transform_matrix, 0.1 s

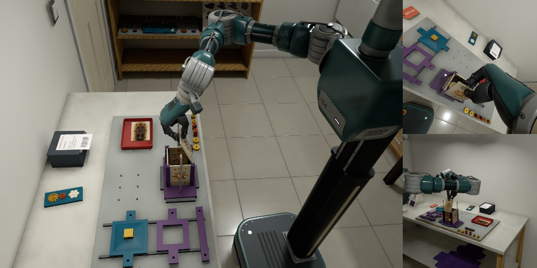R 503 -95 236, -29 3 -96, 95 -11 -29, 0, tips 15 39 124, 24 53 126, 6 53 125, -10 43 56, -22 42 51. Base. Camera 609 552 916, -18 -68 -71, -98 20 6
matrix: 0.111 0.952 -0.285 0.503 0.994 -0.106 0.034 -0.095 0.002 -0.287 -0.958 0.236; gripper: 0.000; thumb: 0.015 0.039 0.124; index: 0.024 0.053 0.126; middle: 0.006 0.053 0.125; ring: -0.010 0.043 0.056; little: -0.022 0.042 0.051
base: 0.000 0.000 0.000

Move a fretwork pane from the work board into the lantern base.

matrix: 0.112 0.975 -0.190 0.493 0.994 -0.109 0.027 -0.094 0.006 -0.192 -0.981 0.238; thumb: 0.017 0.053 0.119; index: 0.022 0.044 0.122; middle: 0.006 0.047 0.121; ring: -0.010 0.042 0.056; little: -0.021 0.041 0.051
